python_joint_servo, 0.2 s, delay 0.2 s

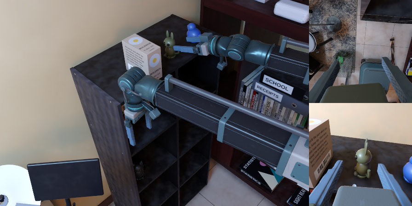R joints -12 85 93 -25 -20 26, 842 -29 1347, 95 7 -31, 7 -100 0, 66. L joints 10 128 174 0 -90 0, 742 292 1182, 0 -1 -100, 17 -99 1, 80. Torso joints 932. Camera 191 676 1964, 56 -46 -69, -68 -73 -7
right.servo_j([-0.218, 0.085, 0.093, -0.431, -0.344, 0.454])
right.gripper.move(0.066)
left.servo_j([0.178, 0.128, 0.174, 0.008, -1.570, -0.007])
left.gripper.move(0.080)
torso.move(0.932)

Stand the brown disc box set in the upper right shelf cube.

right.servo_j([-0.379, 0.088, 0.096, -0.658, -0.518, 0.727])
right.gripper.move(0.080)
